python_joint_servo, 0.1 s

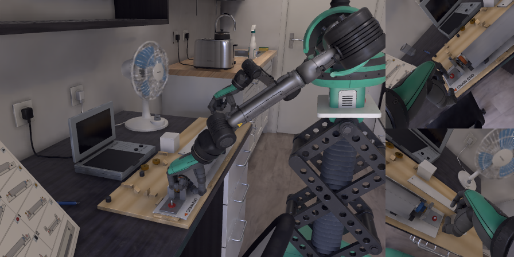R joints 37 14 -58 114 3 -98 60, 425 39 122, 0 2 -100, 100 2 0, 16, tips 17 25 107, 17 68 108, 6 44 74, -10 40 66, -22 39 59. L joints 44 102 -77 90 139 -25 -54, 368 570 72, -3 -2 -100, -99 16 3, 16, tips 17 -25 107, 17 -69 108, 6 -43 74, -10 -40 66, -22 -39 60. Torso joints 267. Base. Camera 98 1270 511, 33 -89 -33, -94 -34 0
right.servo_j([0.641, 0.236, -1.018, 1.994, 0.044, -1.711, 1.042])
right.gripper.move(0.016)
right.move_thumb(0.017, 0.025, 0.107)
right.move_index(0.017, 0.068, 0.108)
right.move_middle(0.006, 0.044, 0.074)
right.move_ring(-0.010, 0.040, 0.066)
right.move_little(-0.022, 0.039, 0.059)
left.servo_j([0.769, 1.774, -1.340, 1.570, 2.424, -0.432, -0.935])
left.gripper.move(0.016)
left.move_thumb(0.017, -0.025, 0.107)
left.move_index(0.017, -0.069, 0.108)
left.move_middle(0.006, -0.043, 0.074)
left.move_ring(-0.010, -0.040, 0.066)
left.move_little(-0.022, -0.039, 0.060)
torso.move(0.267)
base.move(0.000, 0.000, 0.000)

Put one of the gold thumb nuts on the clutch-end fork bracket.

right.servo_j([0.645, 0.226, -1.024, 1.984, 0.039, -1.715, 1.043])
right.move_middle(0.007, 0.044, 0.074)
right.move_little(-0.021, 0.039, 0.059)
left.servo_j([0.776, 1.765, -1.350, 1.553, 2.442, -0.440, -0.956])
left.move_ring(-0.010, -0.041, 0.065)
left.move_little(-0.021, -0.039, 0.059)
base.move(0.000, 0.007, 0.000)
